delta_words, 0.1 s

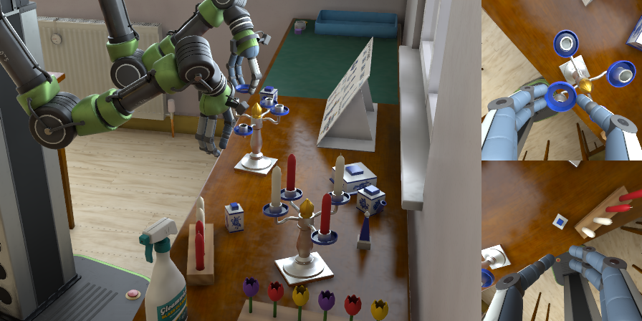R -54 647 1292, 0 100 1, -56 1 -83, 20, tips 0 -19 144, 12 19 146, -12 18 146. L 9 628 1619, 0 100 1, 56 1 -83, 43, tips 0 30 145, 12 -29 146, -12 -30 146. Base. Camera 1578, 0 47 88, 100 0 0

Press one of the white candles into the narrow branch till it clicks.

R left 13 down 16 near 46 cw 11 open 3t500498501i500501501m500501501 L left 20 down 5 near 13 cw 2 close 15t500492499i500506499m500507499 B500500500
